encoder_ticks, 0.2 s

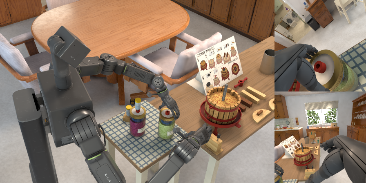R joints 14 44 13 114 -101 63 -152, 523 -277 435, 24 75 -62, 96 -7 29, 81, tips 13 -10 103, 18 89 104, 3 90 105, -11 90 102, -24 88 86. L joints 69 28 -90 59 106 -44 -48, 614 110 167, 0 2 -100, -41 91 2, 81, tips 11 20 98, 18 -99 99, 3 -98 100, -11 -98 98, -23 -92 83. Torso joints 843. Base. Camera -104 -1075 1441, 32 71 -63, 92 -40 1
2204,2545,2195,3341,901,2763,314,81,13,-10,103,18,89,104,3,90,105,-11,90,102,-24,88,86,2834,2362,1024,2716,3251,1550,1501,81,11,20,98,18,-99,99,3,-98,100,-11,-98,98,-23,-92,83,843,0,0,2048

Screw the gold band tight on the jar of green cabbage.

2204,2545,2195,3340,901,2763,313,81,13,-10,103,18,89,104,3,90,105,-11,90,102,-24,88,86,2903,2405,871,2872,2969,1714,2092,81,12,20,97,18,-98,99,3,-99,100,-11,-99,97,-24,-97,79,843,0,0,2048
